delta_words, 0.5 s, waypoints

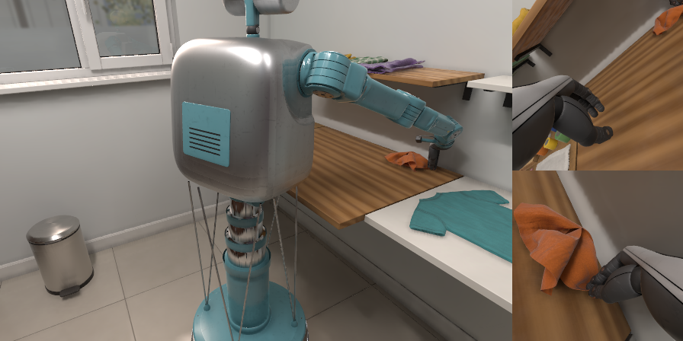R 691 532 1180, 1 100 3, 43 -3 90, 0, tips 14 45 124, 22 49 125, 4 47 124. L 83 385 1364, 14 98 10, -79 18 -59, 29, tips 15 -25 124, 21 -69 125, 4 -69 125. Base. Camera 1328, -1 41 91, 100 2 0

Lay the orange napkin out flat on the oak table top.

R left 2 up 8 near 4 tipaway 1 cw 1 tipright 1t507535480i496475486m501490495 L right 0 open 1t500500500i500500500m500500500 B500500500
